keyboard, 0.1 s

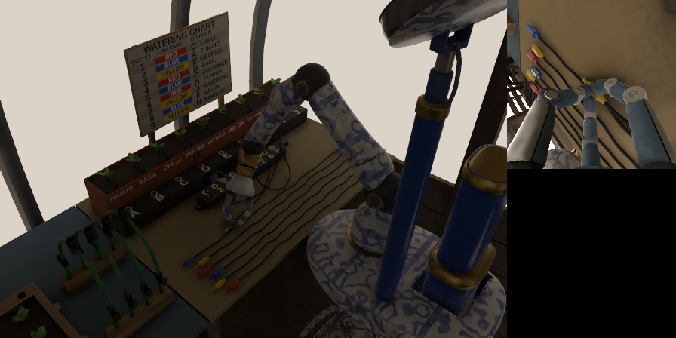R -85 1016 1032, -28 77 -57, 59 61 53, 6, tips 0 -7 144, 12 4 146, -12 4 146. Base. Camera 1037, -1 62 79, 100 1 0

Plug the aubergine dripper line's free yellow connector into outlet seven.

> r1 x4 middle 0 1 0
